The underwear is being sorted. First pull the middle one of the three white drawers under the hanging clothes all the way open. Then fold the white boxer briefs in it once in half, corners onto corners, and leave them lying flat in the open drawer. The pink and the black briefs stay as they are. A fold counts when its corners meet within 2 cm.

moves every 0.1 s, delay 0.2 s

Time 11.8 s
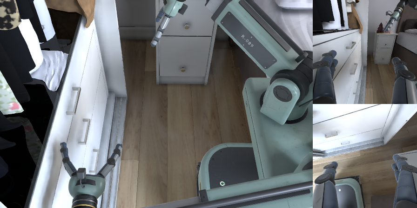C551 R497676475457590497516511598126t500425646i512574647m488574647e541631462 L451688363495507600600505504126t500575645i512426647m488426647e479680306

R500499500 L500499500
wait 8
R499500500t500501500i500499500m500499500 L501500500t500499500i500501500m500501500
R496503502501500501500t500512500i500488500m500488500 L505502503499500501500t500488500i500512500m500512500
R492508505503501501500 L510505507497499501500
R485516510506502502500t500511499i500489499m500489499 L518510514494498502500t500489500i500511500m500511500
R479523514508503503500t500507499i500490499m500490499 L526515522491496504500t500492499i500511499m500511499
R475527517509503504500t500506500i500489500m500489500 L531524532486494506500t500494500i500511500m500511500
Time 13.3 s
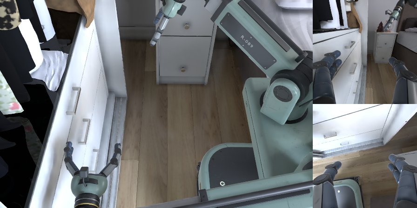C551 R496677476456590499516509598110t500436646i512563647m488563647e540632462 L453689364495509599600506505111t500565646i512437647m488437647e480681306

R474529518509503504500t500506500i500488500m500488500 L532531541482492508500t500494500i500511500m500511500
R477525515509503503500t500506500i500488499m500488499 L527537549477491510500t500494500i500512500m500512500
R483519511507503503500t500507500i500488495m500488495 L519541553474490511500t500493500i500512500m500512500
R490510506t500508500i500488490m500488490 L507543554471489512500t500492500i500512500m500512500
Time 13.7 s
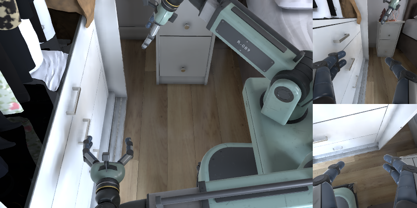C551 R488686482453588508519501598090t500443646i512550647m488550647e536639461 L462698375487524596599513510091t500557646i512449647m488449647e493680315

R495504503t500509500i500486485m500486485 L497542552470488513500t500492500i500512500m500512500
R498501501t500509497 L489538548469487514500t500491500i500512500m500512500
Rt500509493i500496493m500496493 L484534543469487514500t500491500i500511500m500511500
Rt500509490i500499498m500499498 L480528537468487514500t500491500i500505500m500505500
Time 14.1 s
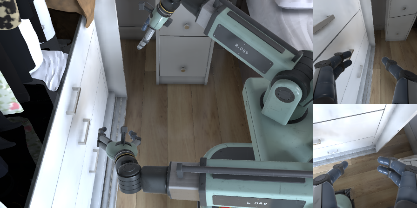C551 R484690484451586513521497598064t500452646i512533635m488533635e533643461 L464713392472550582595529515069t500548646i512463647m488463647e505679335

Rt500512487 L479523532468487515500t500489500i500504500m500504500
Rt500512495i500496499m500496499 L479516527469487515500t500488500
Rt500499500i500499500m500499500 L480510523469487515500t500497499i500504499m500504499
Rt500499498 L483504518470487514500t500489497i500511497m500511497
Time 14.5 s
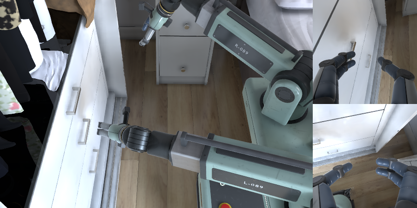C551 R484690484451586514521497598048t500466634i512531631m488531631e533644461 L457723403453569555587548514050t500537646i512470647m488470647e508678357

Rt500500496 L486499513471487514500t500496499i500503499m500503499
Rt500506497i500496499m500496499 L490496508474488513500t500488498i500507499m500507499
Rt500500499i500501500m500501500 L493494505478490511500t500501502i500495502m500495502
Rt500500499 L495494502483492508500t500502501
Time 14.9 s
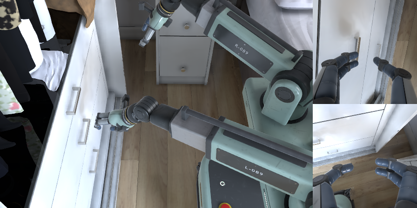C551 R484690484451586514521497598046t500467632i512530631m488530631e533644461 L452726408439575527579561507034t500528644i512477645m488477645e510677378

L497494501488494506500
hold
hold
hold
